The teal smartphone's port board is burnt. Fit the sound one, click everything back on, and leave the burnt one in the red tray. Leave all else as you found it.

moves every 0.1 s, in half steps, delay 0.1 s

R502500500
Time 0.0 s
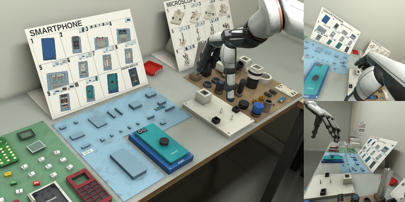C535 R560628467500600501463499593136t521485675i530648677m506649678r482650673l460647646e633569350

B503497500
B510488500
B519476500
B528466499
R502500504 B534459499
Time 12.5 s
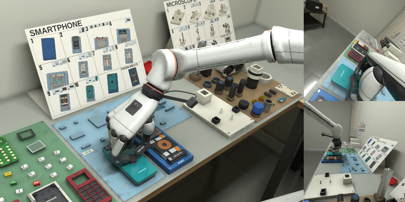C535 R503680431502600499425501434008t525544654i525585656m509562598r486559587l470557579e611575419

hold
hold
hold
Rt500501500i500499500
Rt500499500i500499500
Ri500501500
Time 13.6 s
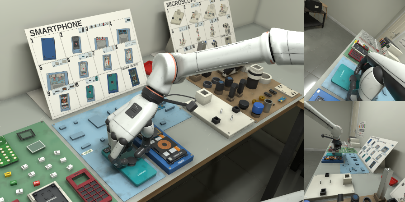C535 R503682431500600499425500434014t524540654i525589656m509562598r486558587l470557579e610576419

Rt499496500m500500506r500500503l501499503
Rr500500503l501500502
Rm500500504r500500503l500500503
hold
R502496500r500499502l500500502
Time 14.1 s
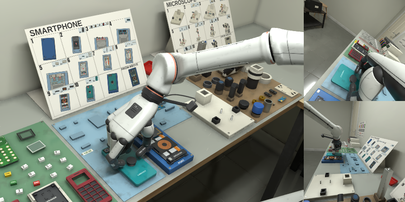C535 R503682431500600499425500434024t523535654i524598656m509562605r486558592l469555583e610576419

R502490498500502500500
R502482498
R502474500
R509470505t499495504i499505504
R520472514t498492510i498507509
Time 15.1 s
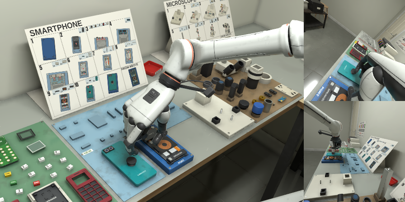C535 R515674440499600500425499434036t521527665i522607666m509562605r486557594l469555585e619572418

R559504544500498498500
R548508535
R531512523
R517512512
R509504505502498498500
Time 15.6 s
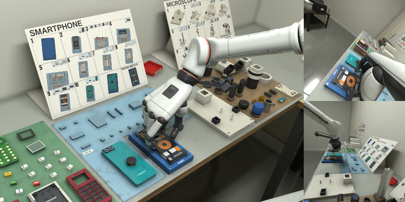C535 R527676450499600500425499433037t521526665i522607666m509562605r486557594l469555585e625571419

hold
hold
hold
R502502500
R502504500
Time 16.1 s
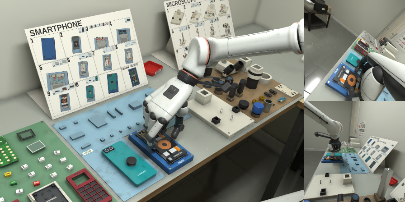C535 R528676450500600500426500433037t521526665i522607666m509562605r486557594l469555585e625571419

R502508500
R502508500t501502496i500498496
R502508500t501506499i501495499m500500499r500500499l501500499
R502506500t501502497i500499497m499500500r500500501l501500500
Ri500500499r500500501
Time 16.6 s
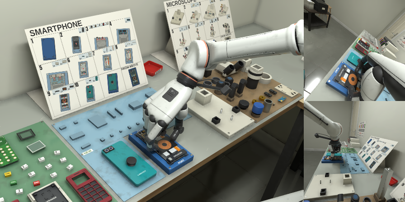C535 R528679450500600500426500433033t522528663i522604664m509562605r486557593l470555584e624571419

Rt501502495i501498495m500500501
Rt500505498i500496500r500500499
Rt501511499i502488498m501500496r500500496l500501497
Rt501519497i502481496l501500496
Rt502522495i504478494m500500495r500500496l501501496
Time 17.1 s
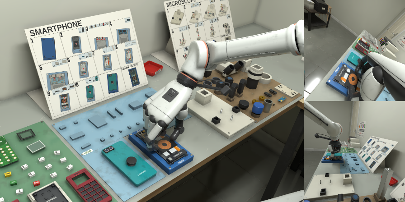C535 R528679450500600500426500433034t522528661i522605663m509562603r486557592l470556583e624571420

R502500500t502523494i504479493m500500495r500500496l501501496
R502498500t502523493r500500496
R502498498m500500496r500501496l500501497
R502496498m500500496r500501496l500501497
hold
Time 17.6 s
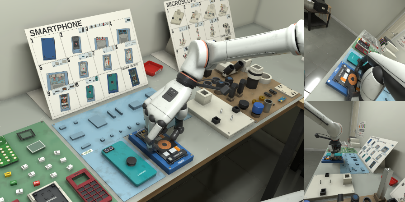C535 R528679450500600501426501433033t523529662i523604663m509562596r486557586l470557577e624571419

R502494498m500500496r499501496l500501497
R502492498m500500496l500501497
hold
Rm500501497r500502498l500501498
R502496498
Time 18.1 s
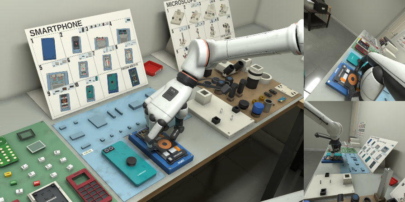C535 R528678450500600500426500433033t523529662i523604663m509562591r486558581l469559573e624571419

R502494498
R502492500m500501500r499502499
R502488502
R502486500
hold
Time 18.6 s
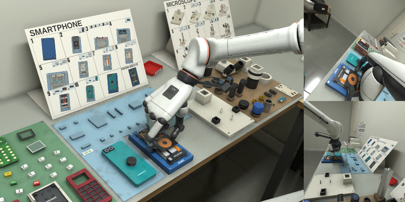C535 R528676450500600500426500433034t523529662i523604663m509564589r485561579l469560572e625571419

hold
hold
R507488509t501518495i501483495
R514478521t501514496i501486496m500500499
R524478540t500512497i500489497
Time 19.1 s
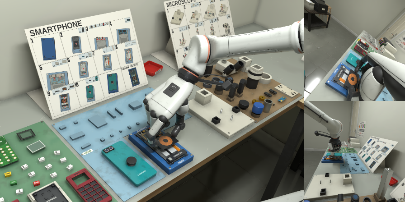C535 R528674452500600501426500433034t523529662i523604663m509564589r485561579l469560572e625571419

R534488553t500510497i501491497
R541500566t500508498i501492498
R544510574i501493498
R546520574t500507498i501494498
R544526570500500498500t500506498
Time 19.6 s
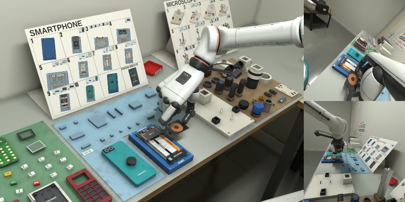C535 R538674468499600500426500433034t523528662i522604663m509564588r485561579l469560572e626571423

R536534557
R527540543m500500501
R514534523i501495499
R507524509t500506499l501499501
R504516502t500505499m500500501r500500501
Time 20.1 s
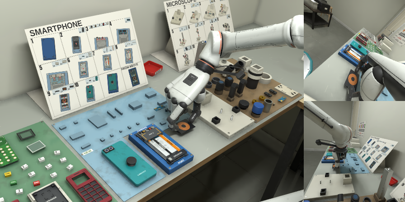C535 R546683480500600499426500433034t522528662i522605663m509564589r485561579l469560572e624575431

R504510500i500495499
R502504498m500500501
hold
hold
R502498500
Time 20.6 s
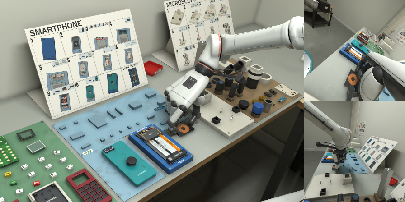C535 R546685480501600500426500433034t522528662i522605663m509564590r485561580l469559573e623575432

Rt500504499i501497499l500500501
R504498500t500501500i500499500
R506498497500502502500t500499501i500500501l501500500
Rt499498503i499501503l500500499
R502496500t499499503i499502504
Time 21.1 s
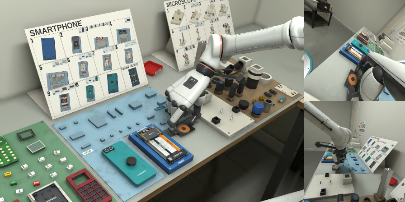C535 R546685480500600500425500433035t522528662i522605663m509564590r485561581l469559573e623575432

R502492500t500499503m500499502r500499502l500499502
R502490500t500499502
R502484500m500499506r500499502l502498503
R500476498i500501501m500500508r500499503l502498504
R491468493t500499501m500500509r501496506l501498505
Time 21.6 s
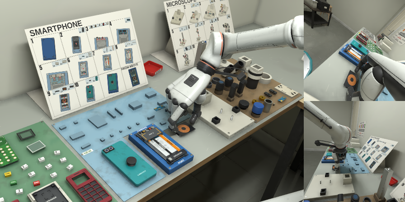C535 R546682480500600500425500434037t522526666i521607667m509562595r486560583l469557575e624574431

R478464484m500499508r500497506l501498504
R457464470r500498505l501498504
R437468456m500500503l501500502
R424476448500498498500r500500503l501500502
R422484448r500500503l500501502
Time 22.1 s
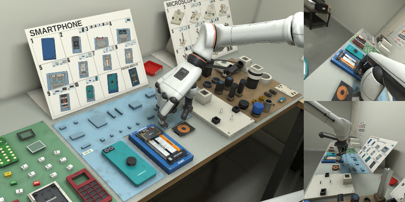C535 R535674472500600500425500433038t522525667i521608668m509562605r486556591l470554582e623574428

R427494451
R439504458r500501502l500501502
R461516472
R478518484
R493514493
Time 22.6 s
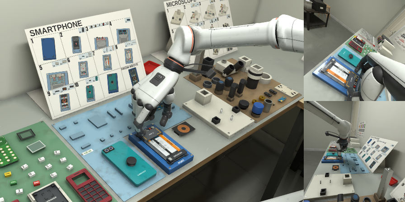C535 R518675462502600500426502433038t522525667i521608668m509562605r486557594l470555585e615576427

R500504498
hold
hold
R504500500500502502500
R504502500502502502500
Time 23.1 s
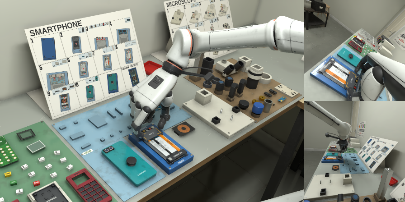C535 R517676462501600500426501433038t522525667i521608668m509562605r486557594l470556585e614576428

R504504500
R504508500t500502496i501498497
R502510500t500506499i501494499m500500499r500500499l500500499
R502506500t500501497i500499497m500500501l501500500
hold
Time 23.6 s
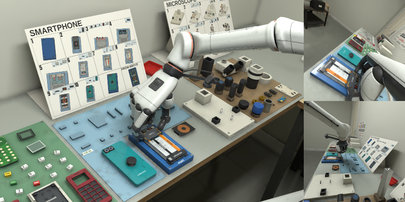C535 R518678462500600501425501434036t522527665i522605666m509562605r486557594l470556584e615576427

R502504500t500501500i500500499m500500501
Rt500506499i501494499m500500497r500500498l500500498
Rt501511498i502490498m500499495r500500496l500500496
Rt501518494i502483495r500500496
Rt502523493i503478493m500500495r500500496l501501496
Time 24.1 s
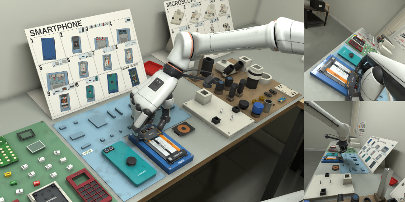C535 R518678462500600501425501434034t522528664i522605665m509562602r486557591l470556582e615576427

Rm500500495r500500496l501501496
R502498500r500501496
Rm500500496r500501496l500501497
R502496500m500500496r500501496l500501497
R502494500
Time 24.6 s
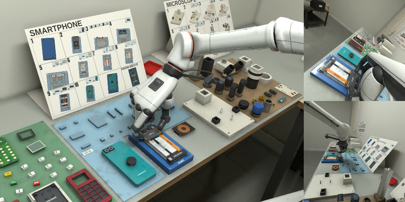C535 R518678462500600501425501433034t522528663i522605665m509562595r486558585l470557576e615576427

Rm500501496r499501497l500501497
R502492500
Rm500501497r499502498l500501498
Rm500502498r500502498l500501499
R502496498
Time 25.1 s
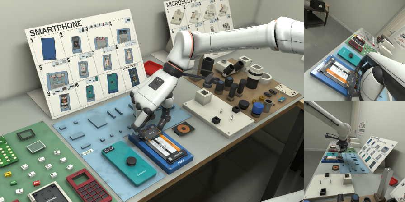C535 R518677462500600501425501434035t522528663i522605665m509563590r486559581l469559573e615576427

R502494498
R502492500
R502490500
R502486500
hold
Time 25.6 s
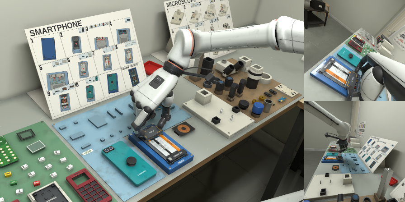C535 R518676462500600501425501434035t522528663i522605665m509564589r486560580l469559572e615576427

hold
hold
R495486507t500518495i503482495r499501499
R484478520t500514496i502486496
R468484540t500512497i502488497
